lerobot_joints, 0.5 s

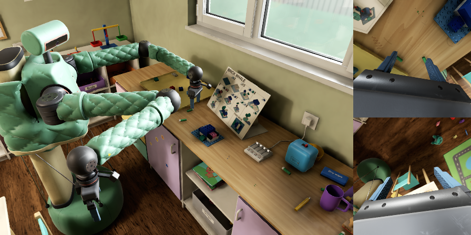R joints 94 13 78 123 81 97 43, 259 -764 959, 0 0 -100, 0 -100 0, 110. L joints 91 20 -92 86 90 -87 23, 839 -50 829, 0 0 -100, -68 -73 0, 75. Torso joints 511. Camera 420 -1374 1712, 18 79 -58, 97 -24 -3
{"right_j1.pos": 94.2, "right_j2.pos": 13.0, "right_j3.pos": 78.0, "right_j4.pos": 123.4, "right_j5.pos": 80.8, "right_j6.pos": 97.3, "right_j7.pos": 42.6, "right_grip.pos": 100, "left_j1.pos": 90.6, "left_j2.pos": 20.2, "left_j3.pos": -92.4, "left_j4.pos": 86.1, "left_j5.pos": 90.3, "left_j6.pos": -87.2, "left_j7.pos": 22.7, "left_grip.pos": 69, "t1.pos": 510.6}

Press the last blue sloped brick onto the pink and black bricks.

{"right_j1.pos": 94.1, "right_j2.pos": 13.0, "right_j3.pos": 78.1, "right_j4.pos": 123.3, "right_j5.pos": 80.9, "right_j6.pos": 97.2, "right_j7.pos": 42.7, "right_grip.pos": 100, "left_j1.pos": 90.7, "left_j2.pos": 30.7, "left_j3.pos": -92.3, "left_j4.pos": 90.4, "left_j5.pos": 89.9, "left_j6.pos": -87.7, "left_j7.pos": 33.2, "left_grip.pos": 69, "t1.pos": 510.6}
